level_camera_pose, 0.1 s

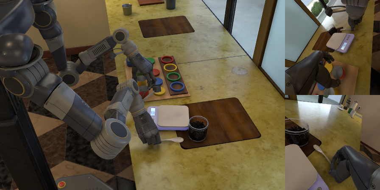R 15 883 790, 24 97 9, 34 0 -94, 0, tips 18 40 106, 19 51 108, 6 44 69, -10 41 61, -22 40 55. L -37 810 1070, 0 100 0, -82 0 57, 64, tips 15 -7 124, 24 -86 125, 6 -86 125, -10 -40 66, -22 -39 60. Base. Camera 887, -3 63 77, 100 5 0
R504721448524597509534500406000t500500500i500500500m500500500r500500500l500500500 L491702517500600500418500557064t500500500i500500500m500500500r500500500l500500500 B500500500

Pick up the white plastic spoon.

R504722448524597509534500406000t500503499i500498498m500501499 L491703517500600500418500557065r500500501l501500500
